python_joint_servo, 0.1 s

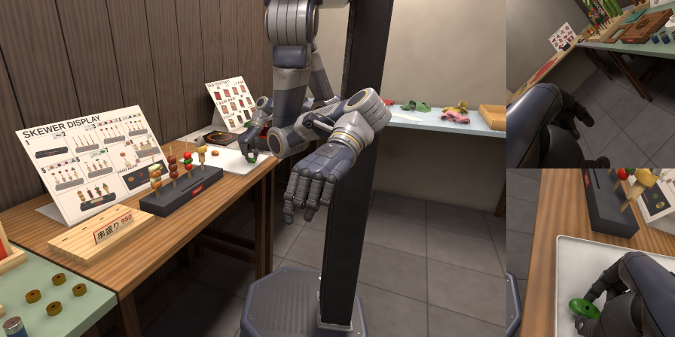R joints 11 -20 24 99 46 -85 -82, 254 -231 26, -12 12 -98, 69 72 0, 7, tips 15 30 124, 16 60 125, 6 44 65, -10 41 58, -21 40 52. L joints 80 -10 50 119 61 -87 -62, 39 499 212, 20 28 -94, -54 -77 -35, 25, tips 15 -19 124, 15 -75 126, 6 -44 74, -10 -41 66, -21 -39 59. Torso joints 690. Base. Camera 40 967 497, 16 -91 -39, -99 -17 -1
right.servo_j([0.185, -0.349, 0.421, 1.732, 0.810, -1.488, -1.437])
right.gripper.move(0.007)
right.move_thumb(0.015, 0.030, 0.124)
right.move_index(0.016, 0.060, 0.125)
right.move_middle(0.006, 0.044, 0.065)
right.move_ring(-0.010, 0.041, 0.058)
right.move_little(-0.021, 0.040, 0.052)
left.servo_j([1.401, -0.179, 0.874, 2.072, 1.072, -1.526, -1.080])
left.gripper.move(0.025)
left.move_thumb(0.015, -0.019, 0.124)
left.move_index(0.015, -0.075, 0.126)
left.move_middle(0.006, -0.044, 0.074)
left.move_ring(-0.010, -0.041, 0.066)
left.move_little(-0.021, -0.039, 0.059)
torso.move(0.690)
base.move(0.000, 0.000, 0.000)

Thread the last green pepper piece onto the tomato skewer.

right.servo_j([0.193, -0.364, 0.415, 1.820, 0.811, -1.522, -1.364])
right.gripper.move(0.000)
right.move_thumb(0.016, 0.037, 0.123)
right.move_index(0.016, 0.055, 0.124)
right.move_middle(0.006, 0.044, 0.064)
right.move_ring(-0.010, 0.041, 0.057)
left.gripper.move(0.026)
